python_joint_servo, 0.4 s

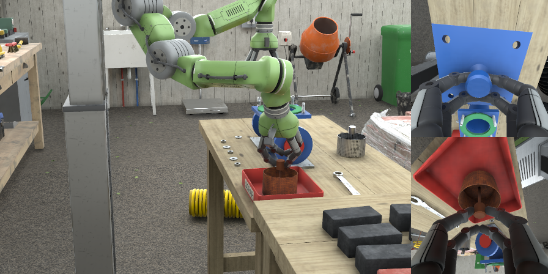R joints 47 -24 53 65 162 127 -58, 379 -355 900, 23 40 -89, -86 50 0, 16, tips 18 -15 147, 18 17 147, -18 6 143, -18 -6 143. L joints 6 -20 73 58 123 144 -64, 477 241 1014, 0 0 -100, 100 -1 0, 16, tips 17 14 132, 18 -17 132, -18 -5 130, -18 5 130. Torso joints 836. Base. Camera 1 -1634 1315, 14 95 -26, 99 -14 -1
right.servo_j([0.825, -0.423, 0.928, 1.138, 2.820, 2.214, -1.017])
right.gripper.move(0.016)
right.move_thumb(0.018, -0.015, 0.147)
right.move_index(0.018, 0.017, 0.147)
right.move_middle(-0.018, 0.006, 0.143)
right.move_ring(-0.018, -0.006, 0.143)
left.servo_j([0.108, -0.355, 1.278, 1.015, 2.144, 2.514, -1.114])
left.gripper.move(0.016)
left.move_thumb(0.017, 0.014, 0.132)
left.move_index(0.018, -0.017, 0.132)
left.move_middle(-0.018, -0.005, 0.130)
left.move_ring(-0.018, 0.005, 0.130)
torso.move(0.836)
base.move(0.000, 0.000, 0.000)

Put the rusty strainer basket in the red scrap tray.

right.servo_j([0.825, -0.423, 0.925, 1.141, 2.824, 2.206, -1.013])
right.gripper.move(0.022)
right.move_thumb(0.018, -0.019, 0.147)
right.move_index(0.018, 0.020, 0.147)
right.move_middle(-0.018, 0.009, 0.143)
right.move_ring(-0.018, -0.009, 0.143)
left.servo_j([0.101, -0.363, 1.299, 1.010, 2.123, 2.528, -1.122])
left.gripper.move(0.001)
left.move_thumb(0.018, -0.005, 0.118)
left.move_index(0.018, 0.010, 0.111)
left.move_middle(-0.018, 0.020, 0.110)
left.move_ring(-0.018, -0.019, 0.111)
